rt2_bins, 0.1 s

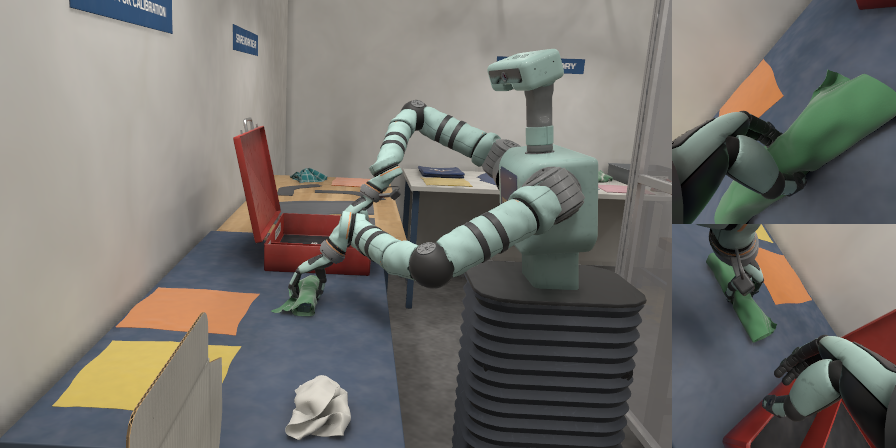R 482 -85 117, -8 -2 -100, 95 30 -8, 23, tips 12 21 104, 18 57 105, 3 58 105. L 586 105 13, 0 0 -100, -100 -10 0, 30, tips 13 -20 104, 17 -61 105, 4 -64 104. Base. Camera 457 1514 528, 5 -97 -23, -100 -6 4

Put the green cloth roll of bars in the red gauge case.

0 128 128 128 128 128 128 181 128 128 128 128 128 128 128 128 128 129 128 128 128 128 128 210 128 127 127 128 129 127 128 129 128 128 128 128
